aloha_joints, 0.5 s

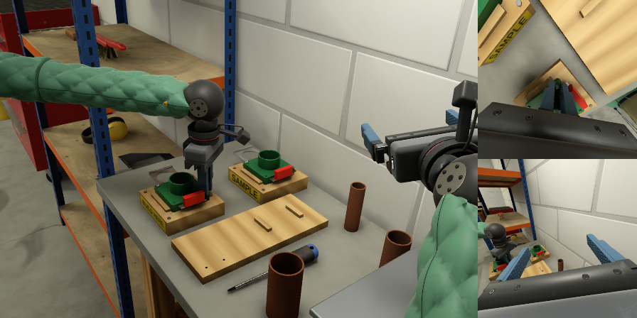R joints 28 30 -11 107 77 -46 140, 874 -221 347, 68 73 -7, 73 -65 19, 110. L joints 65 40 -78 93 -109 87 -9, 817 189 69, 0 0 -100, -87 -49 0, 12. Torso joints 706. Base. Camera 306 -479 599, 59 65 -48, 74 -67 2
[1.142, 0.693, -1.356, 1.626, -1.904, 1.515, -0.156, 0.11, 0.491, 0.527, -0.187, 1.872, 1.337, -0.809, 2.439, 1.00, 0.706, 0.000, 0.000, 0.000]

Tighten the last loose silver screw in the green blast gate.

[1.070, 0.677, -1.253, 1.627, -1.962, 1.573, 0.970, 0.11, 0.490, 0.527, -0.187, 1.871, 1.337, -0.809, 2.438, 1.00, 0.707, 0.000, 0.000, 0.000]
